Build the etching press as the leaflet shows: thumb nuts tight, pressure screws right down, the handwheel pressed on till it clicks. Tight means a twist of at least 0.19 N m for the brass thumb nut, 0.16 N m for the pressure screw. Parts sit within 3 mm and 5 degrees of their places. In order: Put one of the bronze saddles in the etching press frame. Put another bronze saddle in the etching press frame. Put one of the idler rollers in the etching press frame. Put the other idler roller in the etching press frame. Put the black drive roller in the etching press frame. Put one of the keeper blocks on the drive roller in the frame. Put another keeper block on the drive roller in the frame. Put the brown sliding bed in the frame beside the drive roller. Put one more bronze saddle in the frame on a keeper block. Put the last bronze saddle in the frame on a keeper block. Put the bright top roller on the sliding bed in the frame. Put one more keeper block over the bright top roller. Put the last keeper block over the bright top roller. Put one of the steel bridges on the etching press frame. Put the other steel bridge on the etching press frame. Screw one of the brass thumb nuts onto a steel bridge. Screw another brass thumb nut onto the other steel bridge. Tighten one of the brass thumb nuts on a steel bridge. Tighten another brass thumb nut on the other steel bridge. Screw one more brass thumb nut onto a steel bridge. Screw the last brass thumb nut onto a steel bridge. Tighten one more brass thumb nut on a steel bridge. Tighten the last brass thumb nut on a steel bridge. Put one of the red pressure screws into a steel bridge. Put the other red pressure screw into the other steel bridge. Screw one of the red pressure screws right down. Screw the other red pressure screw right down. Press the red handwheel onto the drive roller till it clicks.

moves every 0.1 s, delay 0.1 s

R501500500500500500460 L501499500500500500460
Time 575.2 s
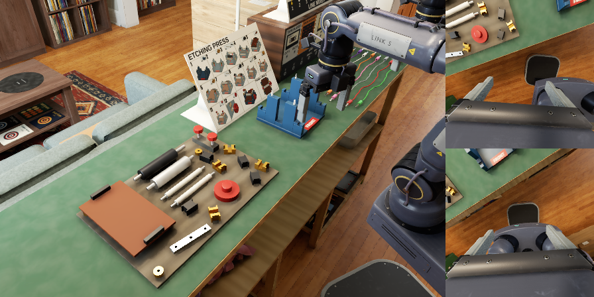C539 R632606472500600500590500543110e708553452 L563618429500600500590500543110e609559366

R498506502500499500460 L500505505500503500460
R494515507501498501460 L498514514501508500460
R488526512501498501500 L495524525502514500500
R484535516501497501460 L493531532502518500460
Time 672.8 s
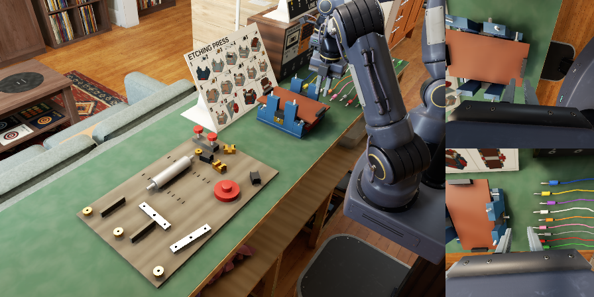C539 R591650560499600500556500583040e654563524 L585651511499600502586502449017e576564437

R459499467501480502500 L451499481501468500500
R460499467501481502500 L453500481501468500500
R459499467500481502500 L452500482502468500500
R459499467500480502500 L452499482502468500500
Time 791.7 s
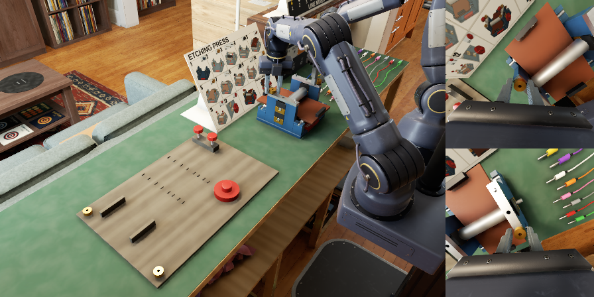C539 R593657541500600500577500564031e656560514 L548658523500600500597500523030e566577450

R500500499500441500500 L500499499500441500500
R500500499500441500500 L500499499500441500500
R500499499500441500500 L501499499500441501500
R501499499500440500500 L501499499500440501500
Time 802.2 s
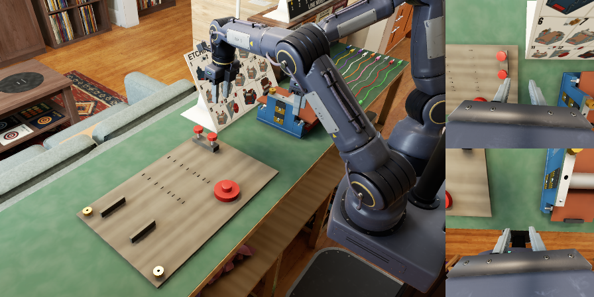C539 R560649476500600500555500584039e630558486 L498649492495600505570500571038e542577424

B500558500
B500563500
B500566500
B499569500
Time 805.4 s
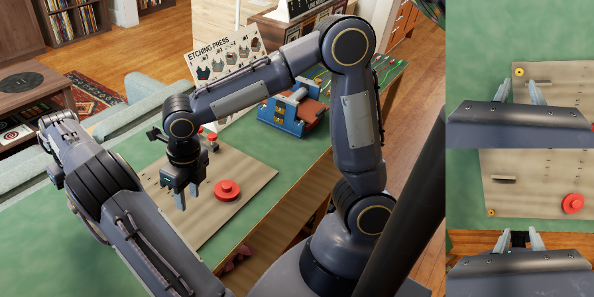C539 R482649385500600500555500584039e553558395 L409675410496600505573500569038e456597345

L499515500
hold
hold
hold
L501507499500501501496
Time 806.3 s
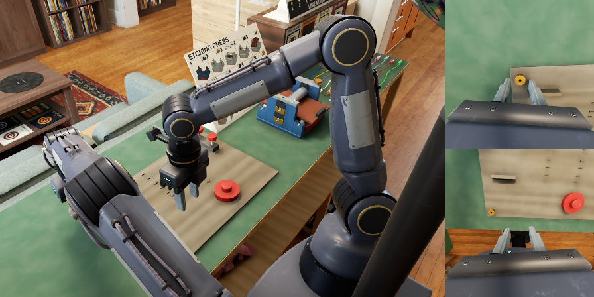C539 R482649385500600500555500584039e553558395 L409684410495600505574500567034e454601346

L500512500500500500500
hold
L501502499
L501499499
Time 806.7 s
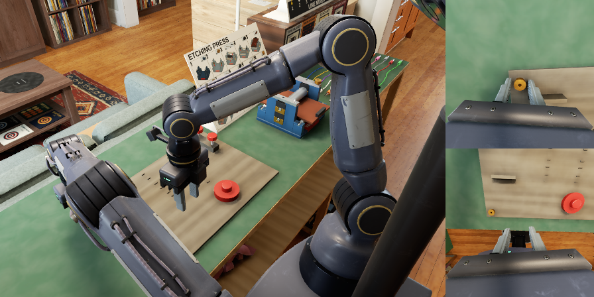C539 R482649385500600500555500584039e553558395 L409689410496600505574500567034e454603347

L501499500500500500466
hold
hold
L501499499
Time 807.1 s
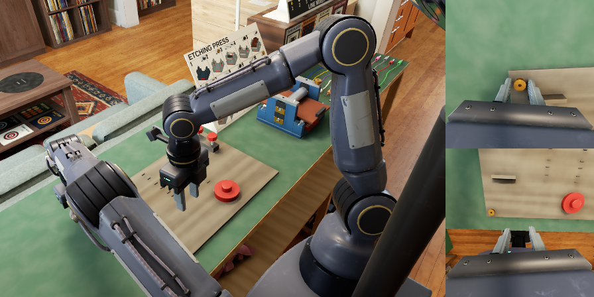C539 R482649385500600500555500584039e553558395 L409689410496600505574500567026e454603347

hold
hold
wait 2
L501488499
L501476499
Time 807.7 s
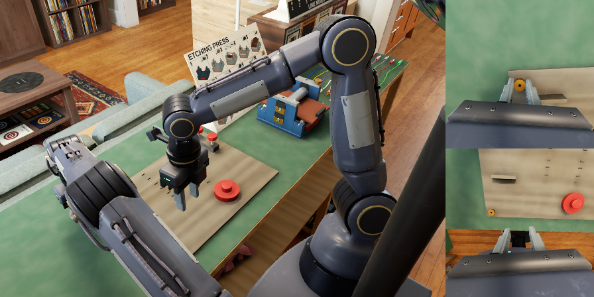C539 R482649385500600500555500584039e553558395 L409688410496600505574500567023e454602346

L501466500
R500500498 L502462499
R495506492 L504457493500499500500
R488514484 L508455485500498500500
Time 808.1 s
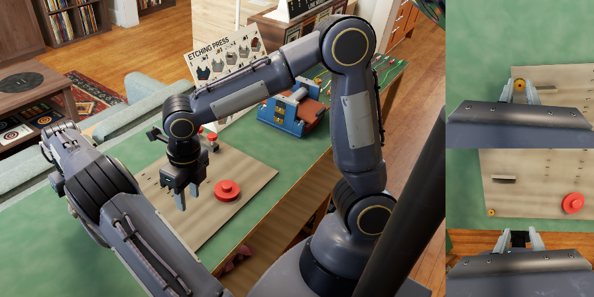C539 R482649384500600500555500583039e552559394 L409674410495600505574500567023e456595343

R481521477 L512460475500496500500
R477525472 L517465468500495500500
R476527469 L519468464500494500500
R477529470500499501500 L518469465500494500500
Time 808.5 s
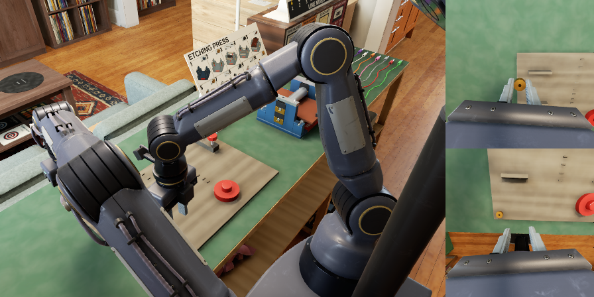C539 R473659374501600500555500584039e538563389 L414657399495600506570500572023e462578330

R480533474 L515475471499495499500
R484536480 L512481479499497499500
R490533489 L507490488
R496526495 L503496496500499500500
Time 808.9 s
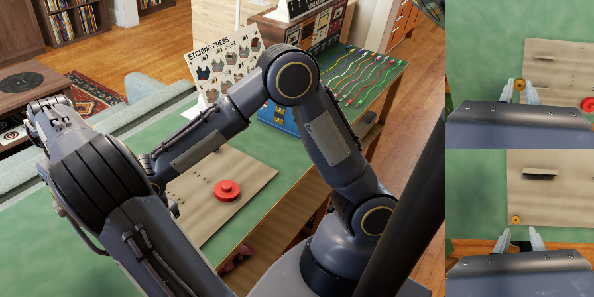C539 R465674364500600500554500584039e525571384 L420648387495600505565499576023e467570322

R500513499
hold
L502499499
hold
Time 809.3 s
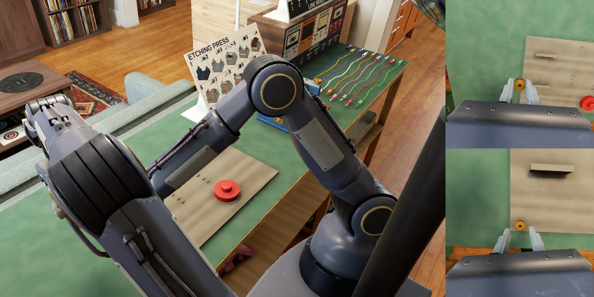C539 R464679363500600500554500584039e523572383 L420648387495600505565499576023e467570321

hold
R501508500500501500496
R501515500500502500500
R501517500
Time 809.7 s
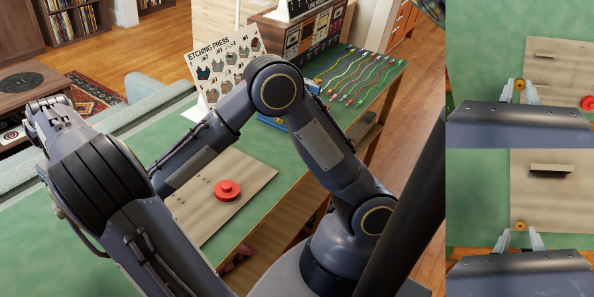C539 R464681363500600500555500583039e522574383 L420648387495600505565499576023e467570321

R501514500500501500506
R502513500
R502512500
R501507500
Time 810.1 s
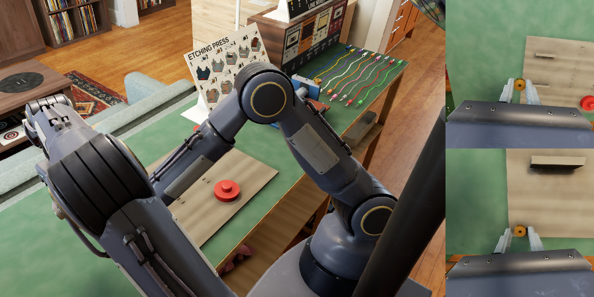C539 R464688363500600500556500583035e519576382 L420648387495600505565499576023e467570321

hold
hold
R502499500500500500466
hold
hold
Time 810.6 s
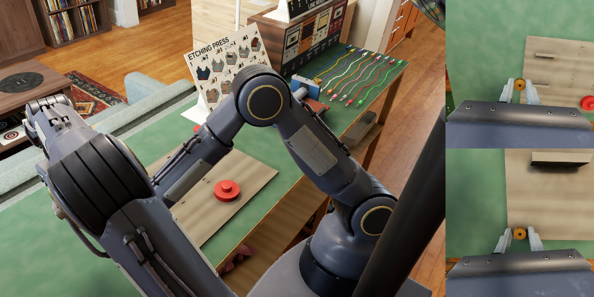C539 R464689364500600500556500583035e518576382 L420648387495600505565499576023e467570321

hold
hold
hold
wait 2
R501488500
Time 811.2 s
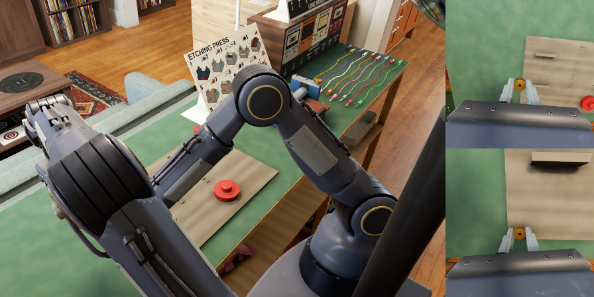C539 R464689364500600500556500583024e518576382 L420648387495600505565499576023e467570321

R501475500
R501464499
R501459500
R501452502
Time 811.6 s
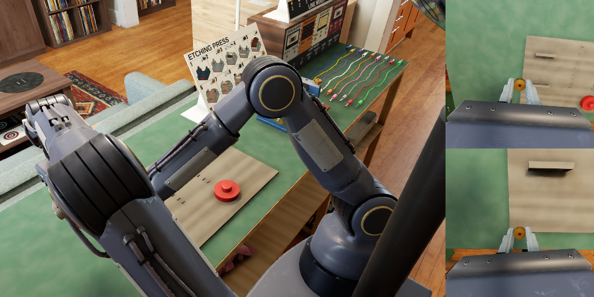C539 R464675364500600500556500583024e525571383 L420648387495600505565499576023e467570321

R504451507
R508455519500501500500
R513466532
R517477542500501500500
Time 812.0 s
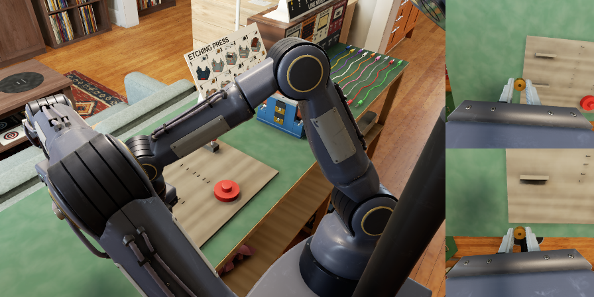C539 R467657371500600500557500582024e536564388 L420648387495600505565499576023e467570321

R519484547501502500500 L503499501
R519488549 L513499502
R519489548500501500500 L526499503
R519489548500502500500 L538498505
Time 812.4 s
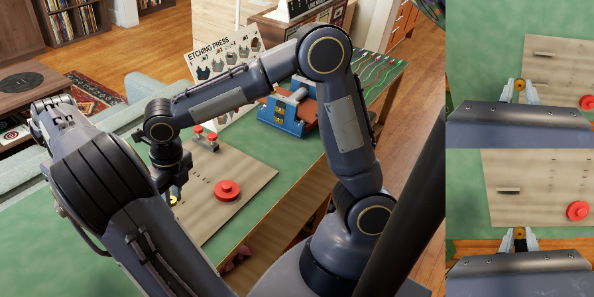C539 R475651392500600500558500581024e547561396 L425648388495600505565500576023e469568321

R518490549 L546498508
R516493549500502499500 L548499511
R515495550 L548499513
R514497550500502500500 L547499515
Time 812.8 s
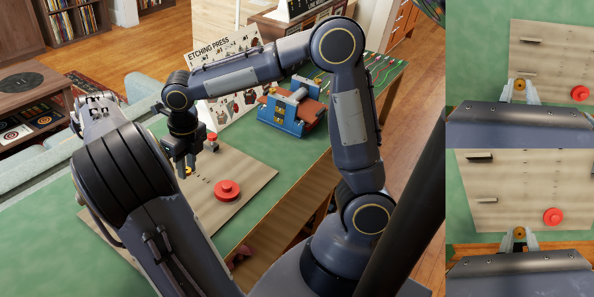C539 R482648414501600499561500580024e554561402 L445648393495600505565500576023e476564321

R513498550501502500500 L546499516500501500500
R513499551501502500500 L547499518
R513499551501502500500 L547500519
R513500551500502500500 L547499519
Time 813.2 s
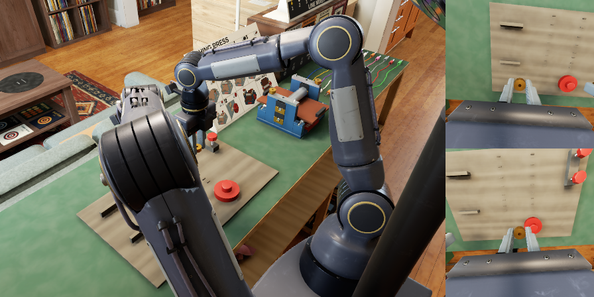C539 R487648436501600500563500578024e556563408 L465648400495600505565500576023e483563325

R512500549500502500500 L544499518
R510499540501502500500 L536499514
R507499530 L527499510
R504499516 L515499505
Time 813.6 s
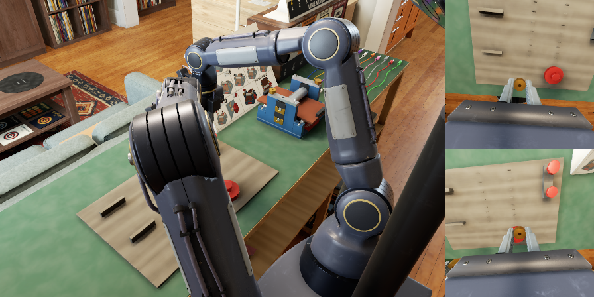C539 R491648454501600500565500576024e555567414 L480648407495600505565500576023e489563330

hold
L500499498
hold
hold
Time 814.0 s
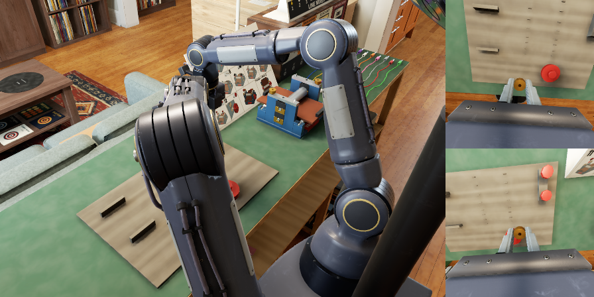C539 R491648455501600500565499576024e555567414 L482648408495600505565500576023e489563331

hold
L499500498
R500499498
hold
L500499499
hold
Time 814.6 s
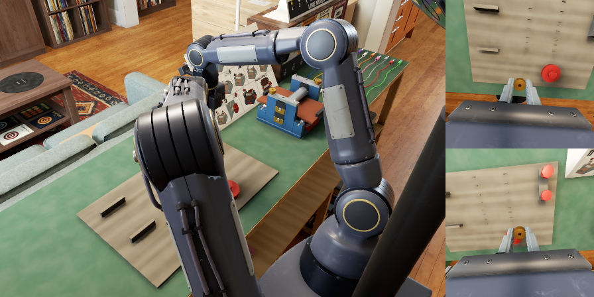C539 R491648455501600500565499576024e555567414 L481648408495600505565500576023e489563331

hold
B500498500
B500493500
B500485500
B500476500
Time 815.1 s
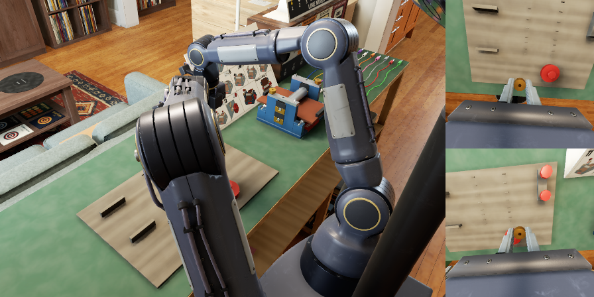C539 R493648457501600501565499576024e557567417 L483648409495600505565499576023e491563333

B500468500
R502499501 B500461500
B500454500
B500448501
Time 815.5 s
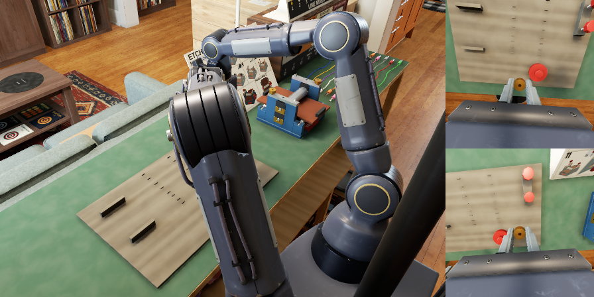C539 R503648469501600500565499576024e567567429 L493648422495600505565499576023e501563345

B500443501
B500436500
B500434500
B500432500
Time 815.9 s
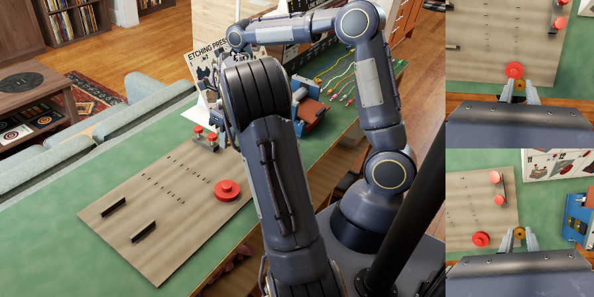C539 R521648490501600500565499576024e584567449 L511648442495600505565500576023e518563365

B500430500
B500427500
B500427501
B500428501
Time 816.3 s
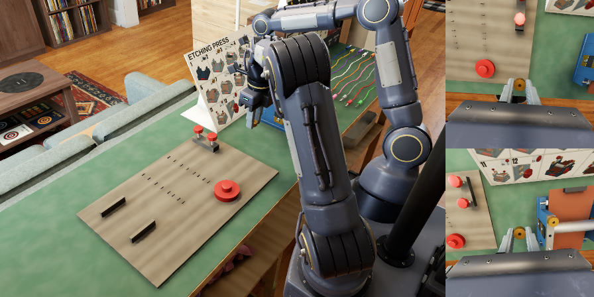C539 R540648513501600500565499576024e604567473 L530648466495600505565500576023e538563389

B500432500
B500434500
B500438500
B500444500
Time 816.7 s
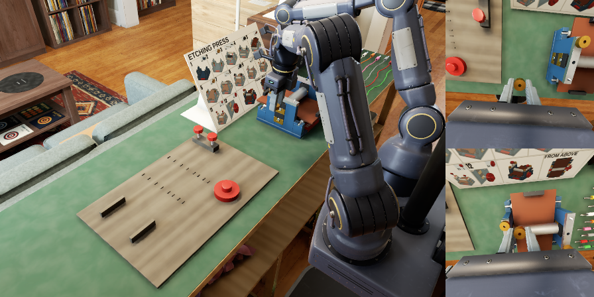C539 R559648535501600500565500576024e622567494 L549648487495600505565500576023e556563410

B500448500
B500454500
B500462500
B500469501
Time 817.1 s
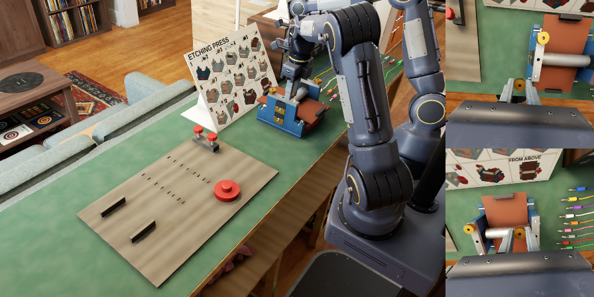C539 R571648550501600500564500576024e635567509 L562648503495600505565500576023e569563425

B500477500
B500485500
hold
hold
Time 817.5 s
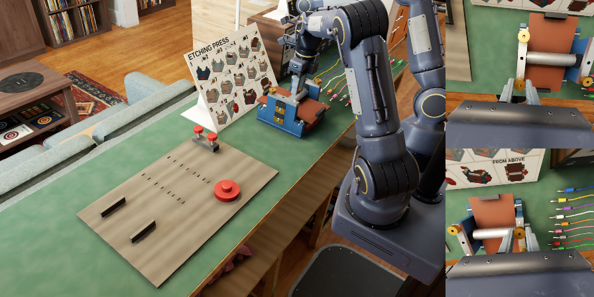C539 R576648555501600500564500577024e639567515 L566648508495600505565500576023e574563430

hold
hold
hold
hold
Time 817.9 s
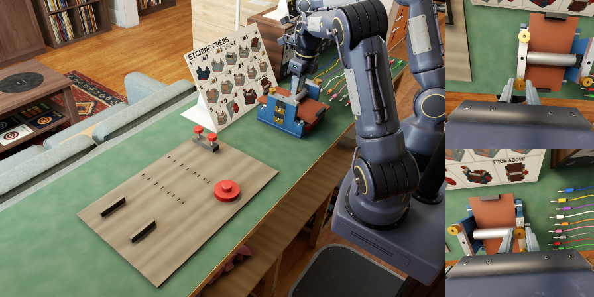C539 R576648555501600500564499576024e639567514 L566648507495600505565500576023e574563430

hold
R499505500 L500505500500499500500
R499512501500499500500 L500512501500498500500
R500515501 L499515501500498500500
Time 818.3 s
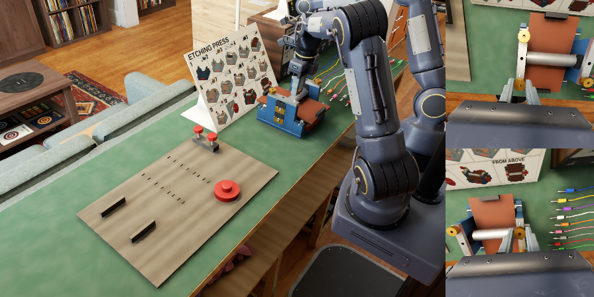C539 R575650555501600500564499577024e638568515 L566650508495600505564500577023e574564432

R500512499 L500512500
R500506498 L501506499
hold
R501499499
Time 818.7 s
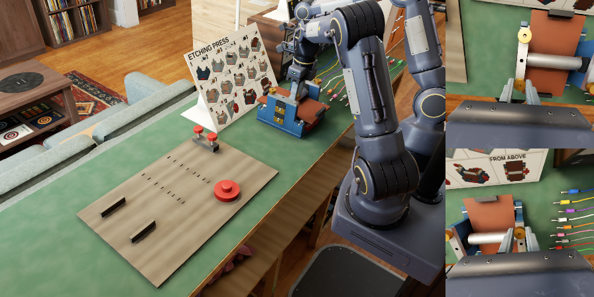C539 R575654555501600500564499577024e637568516 L566654508495600505563500577023e573565433

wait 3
R500501499 L500501499
R500502499 L500503499
R500504499 L500504499
R501504499 L500504499
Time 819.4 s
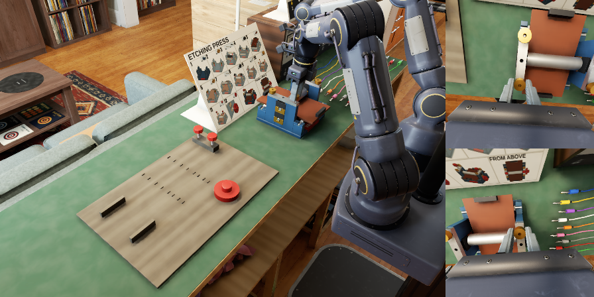C539 R575655555501600500564499577024e637569516 L566655508495600505563500577023e573565434

hold
R500500499 L500501498
hold
hold
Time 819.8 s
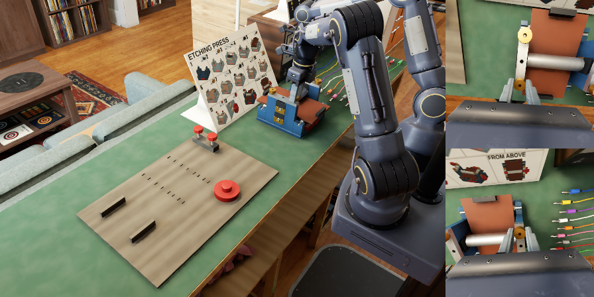C539 R575656556501600500564499577024e637569516 L565656508495600505563500577023e573565434

R500500498 L501500499
R500501498500500500515 L501501499500500500515
R500501499500500500507 L500501499500500500507
hold
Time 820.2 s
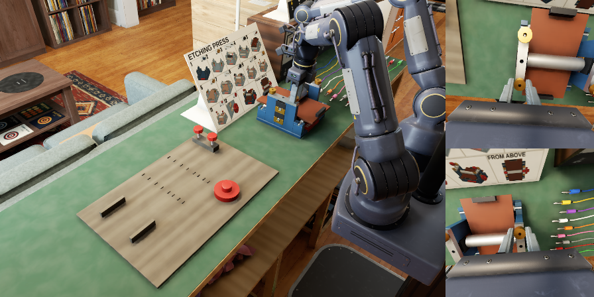C539 R575656556501600500564499577024e637569517 L566656508495600505563500577023e573565434

hold
hold
hold
R501499498500497500500 L501499498500497499500
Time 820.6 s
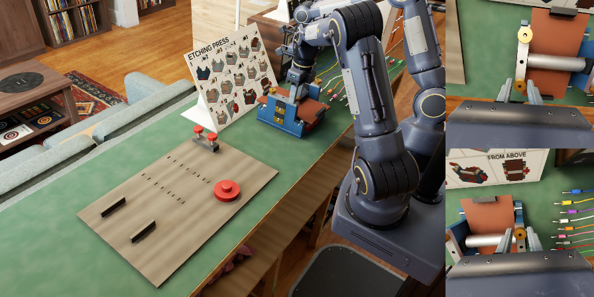C539 R575657556501600500564500577031e637569517 L565657508495600504563500577030e573565434

R501498499500478501500 L501499498498481497500
R500498499500458501500 L500498498497466494500
R500498499500448500500 L501498500498474496500
R500499499500447500500 L500499499499486498500
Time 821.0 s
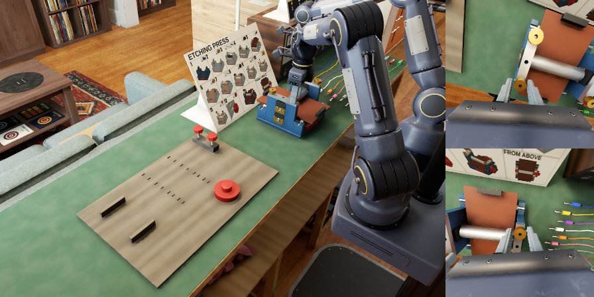C539 R575656556500600500527500596031e639570519 L565656508500600501536499593030e574566436

R500499499500445500500 L500500499500474500500
R500499499500443500500 L500500498500454500500
R501499499500443500500 L501499498500445500500
R501499499500442501500 L500499499500443500500
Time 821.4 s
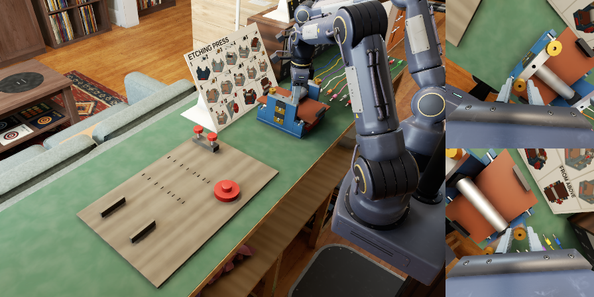C539 R575656556500600500448500585031e642572523 L566656508500600500488500599030e579565438

R500499498500442501500 L501499499500443500500
R500499498500442500500 L501499499500442500500
R500499499500441500500 L500500499500441501500
R500499499500445500469 L500500499500445501469
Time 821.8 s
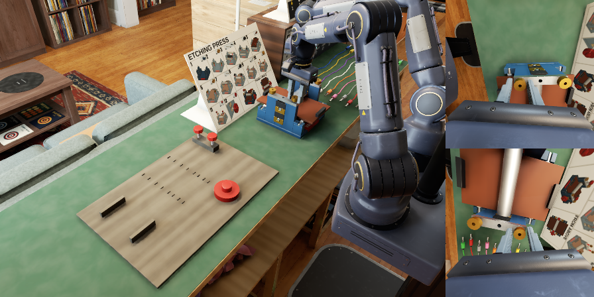C539 R575656555500600499401500516031e644574527 L566656508500600500417500556030e587565440

R500499499501466500500 L500499499501466500500
R500499498501487500500 L500499498501487500500
L500499498500498500500
hold
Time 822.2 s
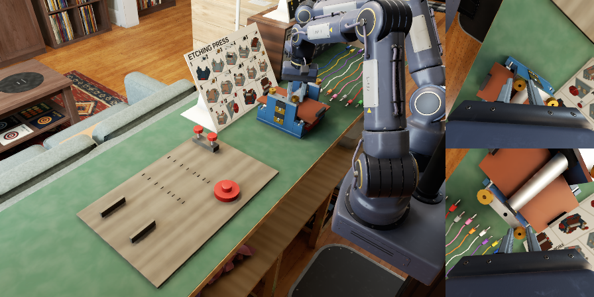C539 R575656556500600500403500474024e645575528 L566656508500600500401500517026e590565441

hold
R500499498500504501500 L500499499500504500500
R500499498500525500500 L500499499500525500500
R500499498500547500500 L500499499500547500500
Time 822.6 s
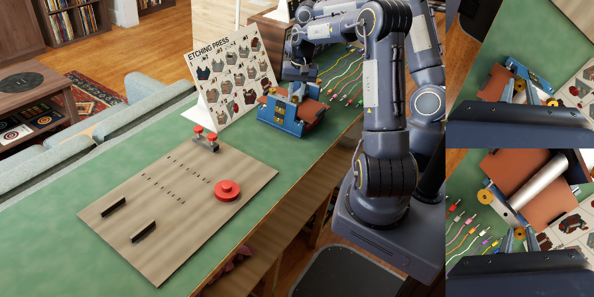C539 R575656556500600500402500480024e645575527 L566656508500600500403500523023e589565440

R500499498500558500500 L500500499500558500500
R500499498500559500500 L500500499500559500500
R500499498500560500500 L500500499500559499500
R500500498500559500500 L501500499500558499500
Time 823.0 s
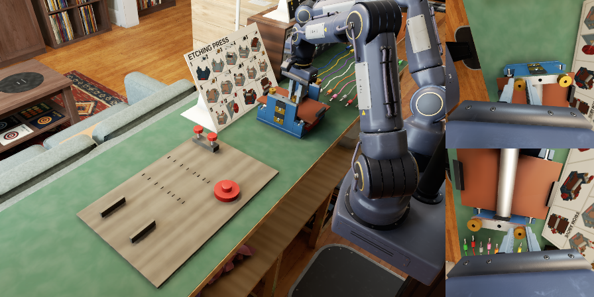C539 R575656556500600500420500560024e642572523 L566656508499600500453500588023e581565438

R499500498500559500500 L501500498500559499500
R499500498500559500500 L501500498500560499500
R500500498500559500500 L501500498500560499500
R500500498500561500500 L501500498500560500500
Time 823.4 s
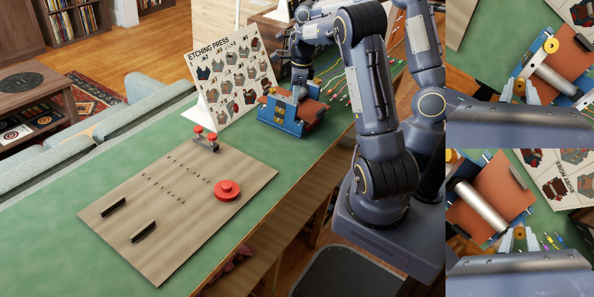C539 R575656556500600500495500600024e639570519 L566656508500600500538500592023e573566436

R500500498500560500500 L501500498500559500500
R500500499500560500500 L501500498500560500500
R500500499500560500500 L501500498499560500500
R500500499500559500500 L500500498499559500500
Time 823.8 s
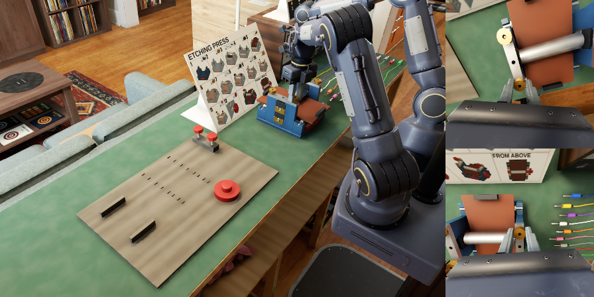C539 R575656556500600500574500567024e636568515 L566656508500600501595500530023e566568435

R500500499500560500500 L500500498499560499500
R500500499500560500500 L500500498500560500500
R500500499500560500500 L500500498500559500500
R500500499500559500500 L500500498500559500500
